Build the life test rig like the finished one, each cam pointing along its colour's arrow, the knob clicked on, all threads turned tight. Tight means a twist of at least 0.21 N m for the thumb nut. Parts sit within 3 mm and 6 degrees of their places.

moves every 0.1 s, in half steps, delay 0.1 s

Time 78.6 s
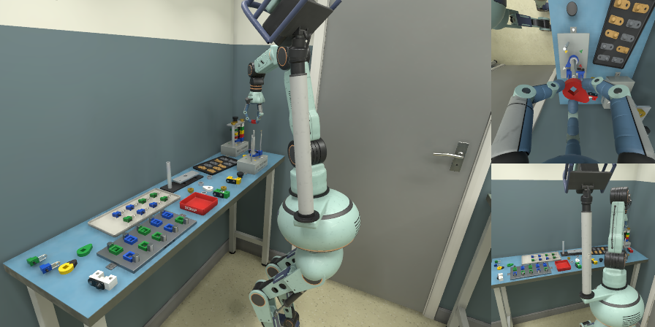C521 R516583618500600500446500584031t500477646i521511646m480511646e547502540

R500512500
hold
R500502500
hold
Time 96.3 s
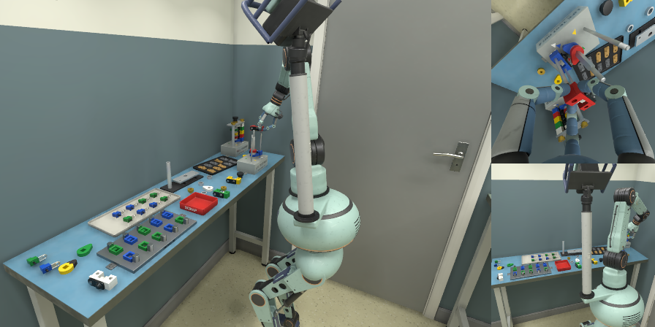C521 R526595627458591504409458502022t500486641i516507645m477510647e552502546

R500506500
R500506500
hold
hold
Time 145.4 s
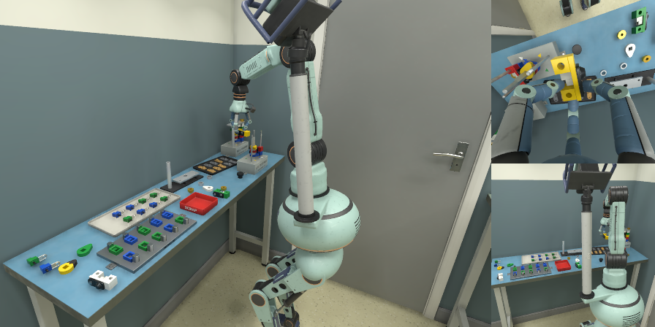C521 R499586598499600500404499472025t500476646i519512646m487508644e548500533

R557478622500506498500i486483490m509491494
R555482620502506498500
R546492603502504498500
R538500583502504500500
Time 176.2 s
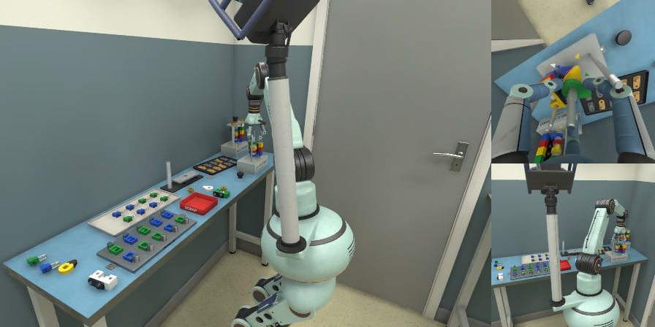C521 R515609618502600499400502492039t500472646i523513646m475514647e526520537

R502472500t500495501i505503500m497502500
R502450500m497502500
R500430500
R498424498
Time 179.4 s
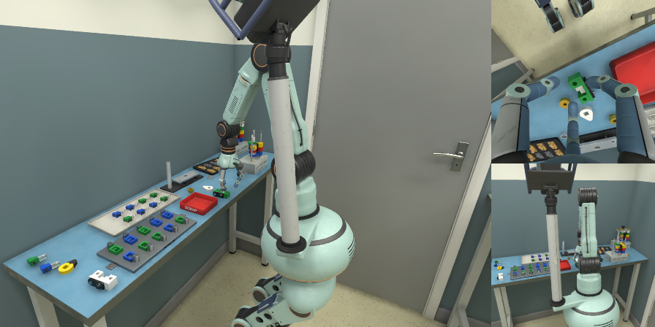C521 R487636530500600500401500489050t500468647i529516646m471516647e522502496

R498532500500502500500
R500536498
R500532498t500506500i496498500m505497500
R500524500t500512500i490495500m511494500
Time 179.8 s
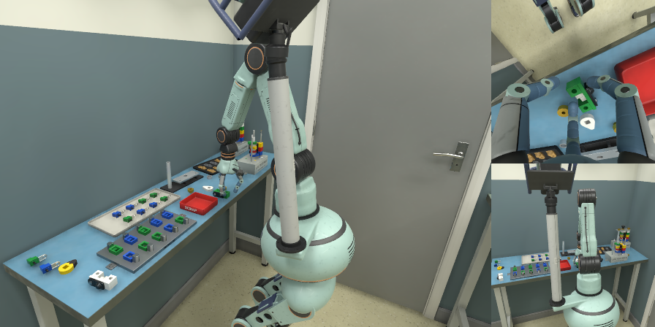C521 R486643530500600499401500490048t500468647i528516646m472516647e517505501

R500516500t500512500i490495500
R500508500t500512500i490494500m511494500
Rt500505500i496497501m506497500
Rt500505500i501500500m501500499
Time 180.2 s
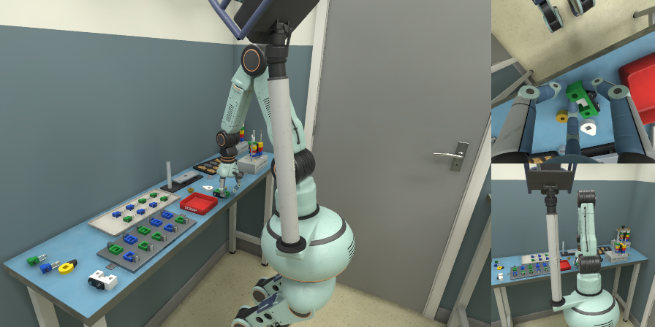C521 R486645530500600500401500489027t500482647i521512648m479511648e515506502

R502502500t500502498i494497497m508497496
Rt500508496i486493493m515493493
Rt500512493i479488489m522489489
R500498500t500509496i484492493m516492493
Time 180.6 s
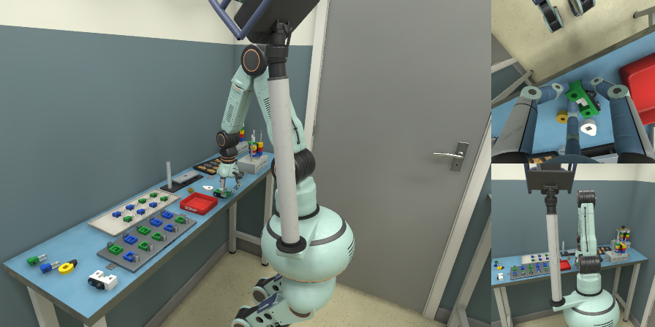C521 R486645530500600500401500489024t500485645i521510646m481510647e515506502

R500488500i485494493m516492492
R500472500
R502448504
R505424510i484496493
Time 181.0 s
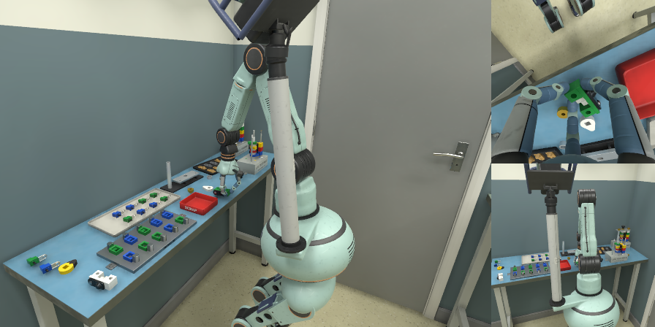C521 R487639530500600500401500490024t500485645i521509646m481510647e520503498

R510402525t500510495i482495492m518490491
R515390543500502500500t500511494i480493491m520489489
R525394562t500512494i479492490m522488488
R532400578
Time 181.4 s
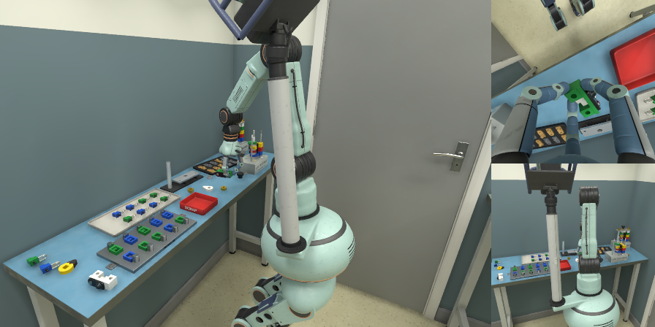C521 R490617539499600500400499490023t500485645i520510646m481510647e532499487

R537414594500502498500t500512494
R540428603
R544440609502502498500
R547448615
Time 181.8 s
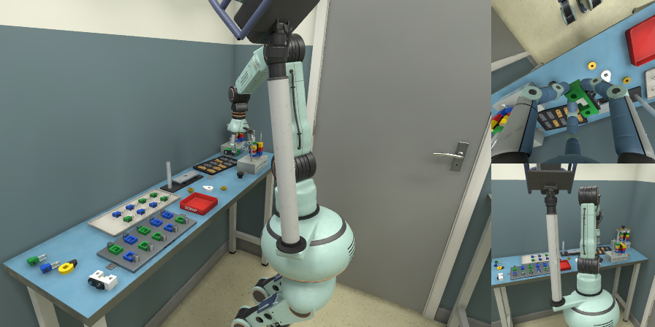C521 R499600560499600500400499491023t500485645i520510646m481510647e532499490

R547456617
R549462621500502500500
R549468623
R549470623502502498500
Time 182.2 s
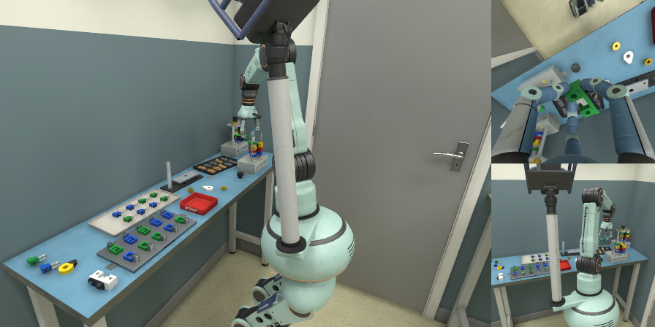C521 R509591585499600499400499492023t500485645i520510646m481510647e528503505

R551470621502502498500
R551470621i479493489m522487487
R549472621502502500500
R547476615
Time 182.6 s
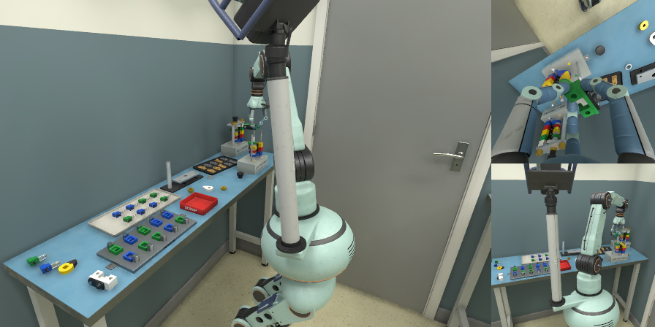C521 R520584611500600499400500494023t500485645i519510646m480509647e530511526

R539484599
R532494576
R519510545502502500500
R507522519
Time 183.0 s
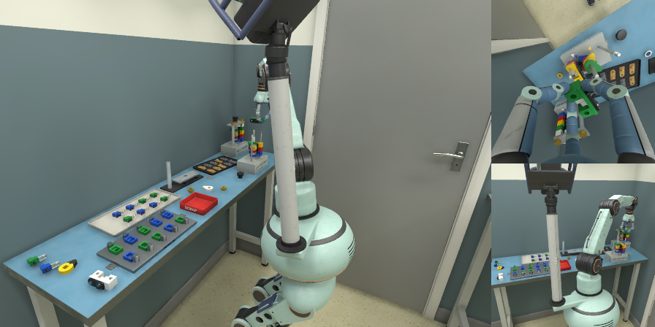C521 R527583628500600499400500494023t500485645i519510646m480509647e533522542

R500522504
R498518500
R498512500
R500508500
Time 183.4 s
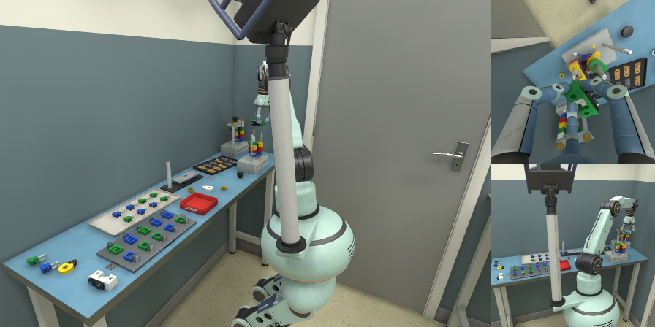C521 R527587628500600500400500495023t500485645i519510646m480509647e532522542

Rt500507497i486496494m517492491
hold
hold
R498504498498502502500
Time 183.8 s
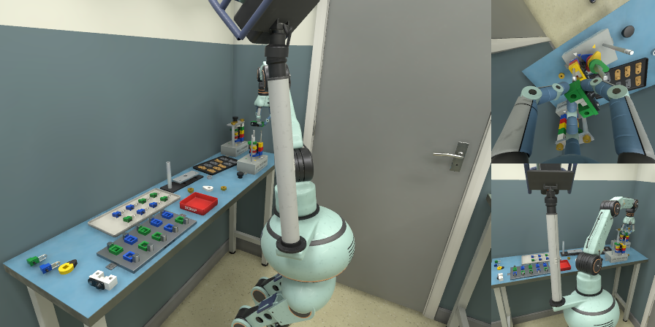C521 R527587628500600500400500495023t500485645i519510646m480509647e532522542

R498510498496504504500
R500518500494504502500
R500522502492502499500
R498524502492500499500
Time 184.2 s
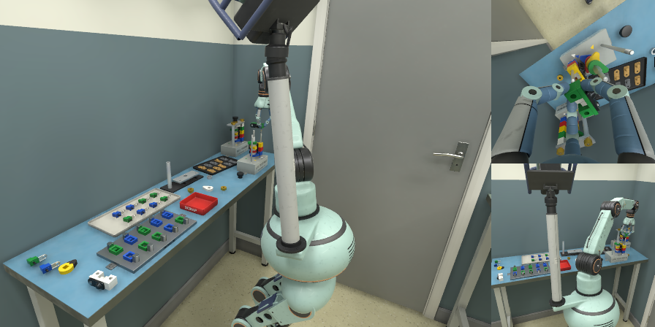C521 R526591628499600496400499497023t500485645i519510646m480509647e533525544

R498526502
R500522502500498500500
R500520500502496500500
R500520500504498502500
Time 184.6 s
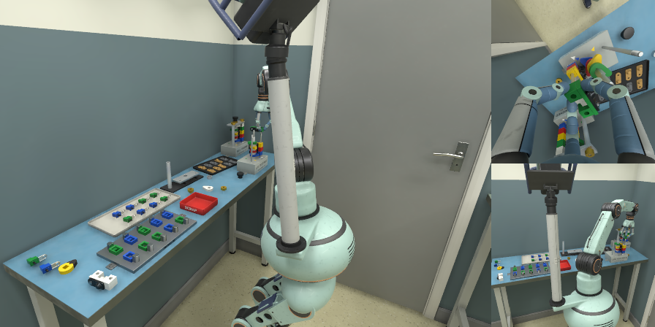C521 R526596629499600494400499495023t500485645i519510646m480509647e532526546

R500520498504500502500
R500512498
R500502500502500500500
R500500500
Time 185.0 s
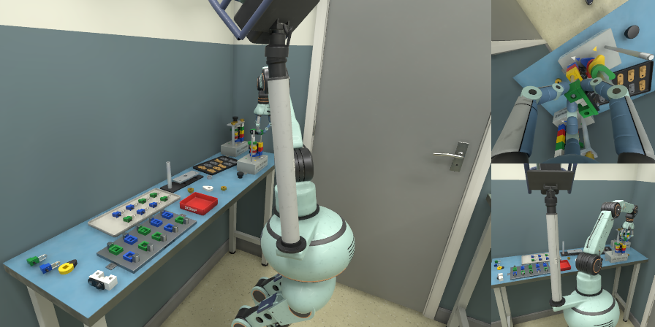C521 R526599629498600497400498495023t500485645i519510646m480509647e532525545

hold
hold
R500504498504502502500t499507497i486496495m518491491
R502512496508504503500
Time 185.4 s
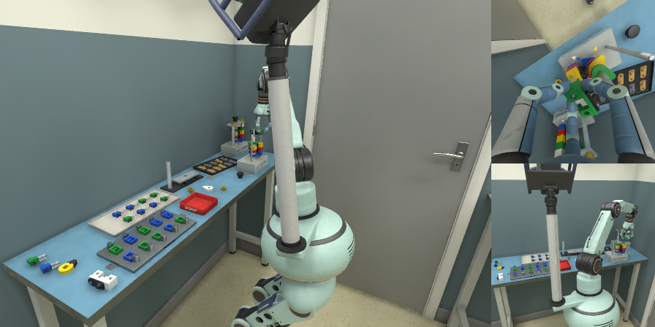C521 R526599628498600498400498496024t500485645i519510646m480509647e532524544

R502522496
R500532498
R500540500t499508496i485495494m520491490
R500538500t499510495i483493492m521490488
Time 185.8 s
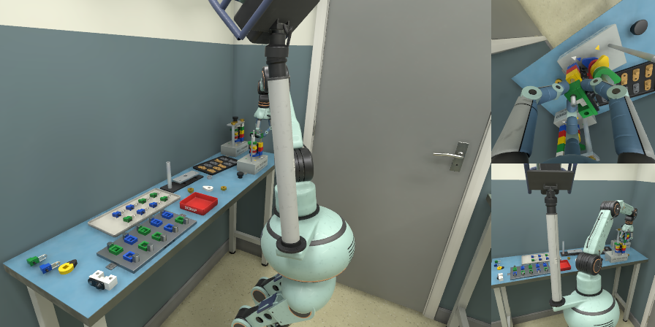C521 R526605628497600500400497497024t500485645i519511646m480509647e532524543

R500530498t499508496i485494494m520491490
R500518500t499507497i486495494m519492490
R500508500t499508496i485495494m519491490
Rt499507496i486496494m519492490
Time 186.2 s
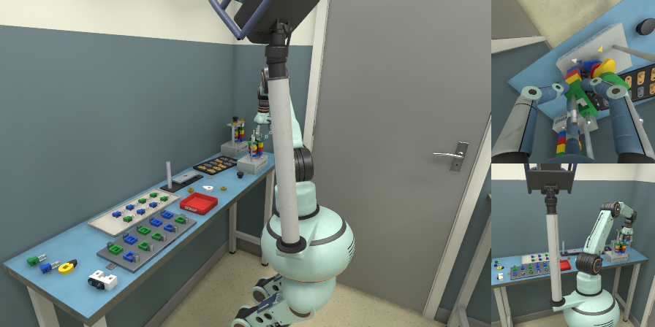C521 R526610628497600500400497497023t500485645i520510646m480509647e532525544

hold
Rt499507497
Rt499505498i490497496m514493493
Rt500502499i496499499m505498498
R500498498t500499500i501501500m499501500
R500496498t500497500i503502500m497502500
R500496500t500495500i504503500m496503500
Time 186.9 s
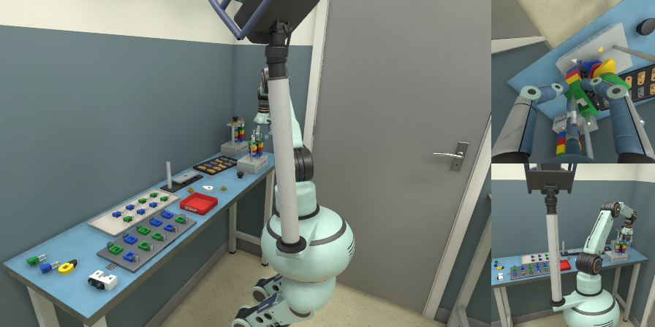C521 R526610628497600501400497497026t500483645i521511647m478510647e532525544

R500496500t500489501i506504500m495505500
R500494500i503502500
R500484500i501501500m499502500
R500472500m501501500
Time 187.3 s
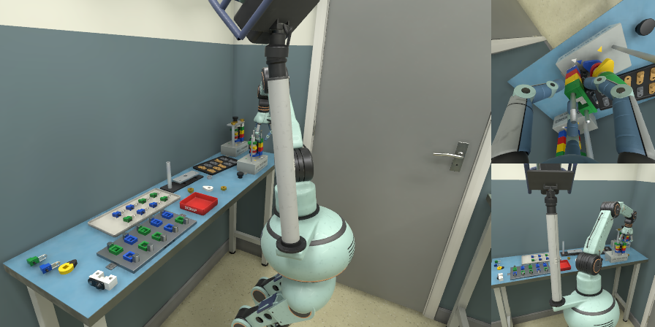C521 R526609628497600500400497497041t500473646i525514647m474514647e532524544

R500448500t500499500
R500428500t500499500i500501500
R500416500
R496416498
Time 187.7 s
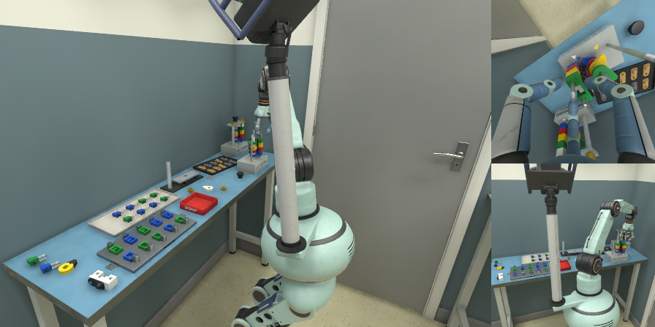C521 R526596628497600501400497497042t500472646i525514647m475515647e533522541

R479428486
R458452469500498500500
R430486449
R411518434
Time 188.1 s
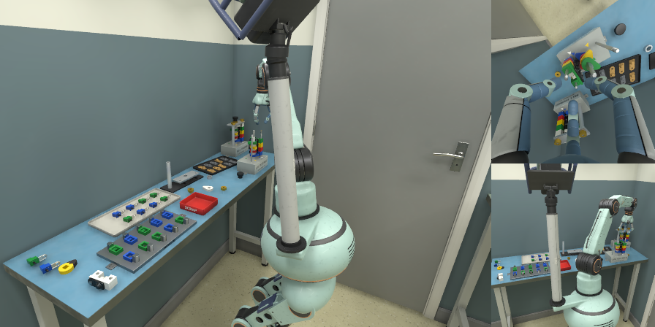C521 R520583623497600501400497496042t500471646i525515647m475515647e529517535

R404538429500500498500
R402548427
R402550427498498500500
R400552425498498500500
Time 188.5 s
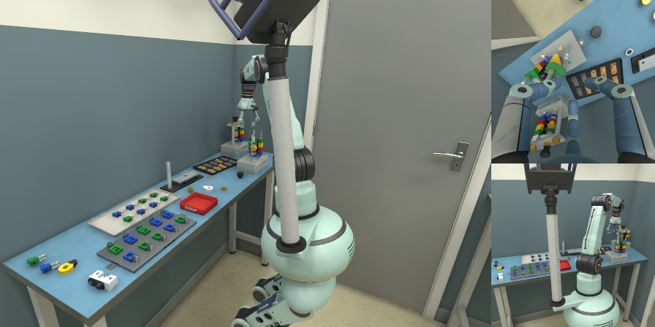C521 R499592608498600501400498496042t500471646i525515647m475515647e522512524

R400550425
R402550427500498500500
R402554427
R409560431498498500500
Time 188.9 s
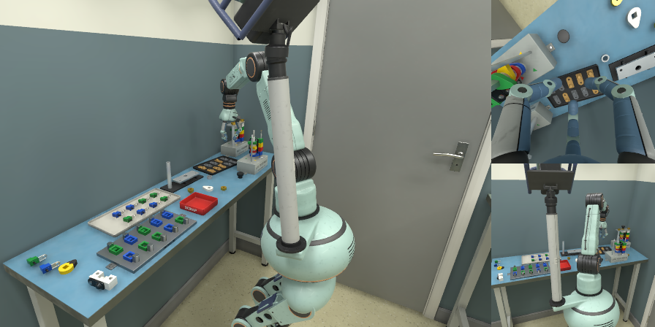C521 R478603592499600501400499495042t500471646i525515647m475515647e515512518

R417576438
R434590451
R462596471
R485594487500498500500
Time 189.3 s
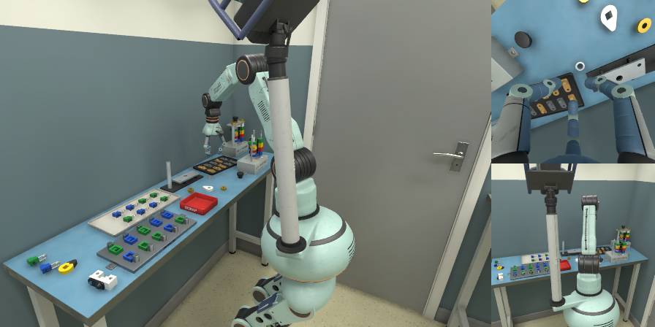C521 R462620580500600500400500494042t500471646i525515647m475515647e507516520

R498572498
R500548500
R502530500
R500520500
